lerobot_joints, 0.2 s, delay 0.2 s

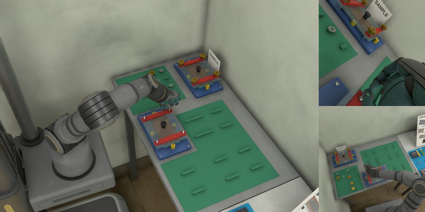R joints 63 37 85 131 -91 33 72, 453 98 859, 0 -1 -100, 98 20 0, 6, tips 15 25 91, 15 50 92, 5 38 54. Torso joints 475. Base. Camera 89 -765 1923, 23 62 -75, 94 -35 0
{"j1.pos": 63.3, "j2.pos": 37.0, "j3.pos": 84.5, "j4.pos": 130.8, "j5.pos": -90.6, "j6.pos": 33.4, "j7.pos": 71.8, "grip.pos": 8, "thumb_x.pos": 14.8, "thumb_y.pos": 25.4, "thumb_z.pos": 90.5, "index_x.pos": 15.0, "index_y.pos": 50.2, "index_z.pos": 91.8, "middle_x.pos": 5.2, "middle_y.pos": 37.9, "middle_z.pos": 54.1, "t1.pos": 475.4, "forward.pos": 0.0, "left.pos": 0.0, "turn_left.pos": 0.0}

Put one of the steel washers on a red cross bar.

{"j1.pos": 61.2, "j2.pos": 37.3, "j3.pos": 81.6, "j4.pos": 131.3, "j5.pos": -94.4, "j6.pos": 32.7, "j7.pos": 75.2, "grip.pos": 0, "thumb_x.pos": 15.5, "thumb_y.pos": 29.4, "thumb_z.pos": 89.4, "index_x.pos": 16.0, "index_y.pos": 46.7, "index_z.pos": 90.3, "middle_x.pos": 5.2, "middle_y.pos": 37.4, "middle_z.pos": 54.7, "t1.pos": 475.4, "forward.pos": 0.0, "left.pos": 0.0, "turn_left.pos": 0.0}
